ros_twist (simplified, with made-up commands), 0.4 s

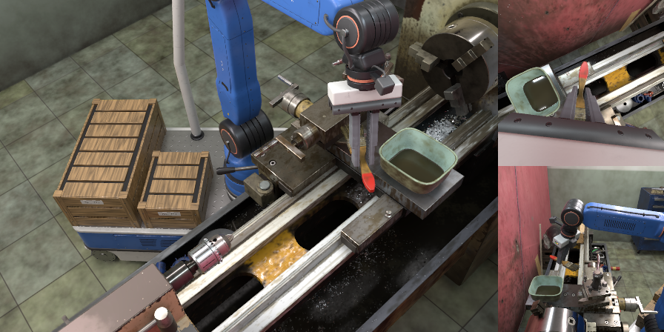R 593 -525 400, 4 -30 -95, -98 -19 1, 18. Camera 494 -1199 1187, -13 63 -76, 99 9 -9

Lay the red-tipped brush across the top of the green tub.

twist: {linear: {x: 0.214, y: 0.070, z: -0.007}, angular: {x: 0.00, y: 0.01, z: 0.71}}
gripper: {position: 0.000}
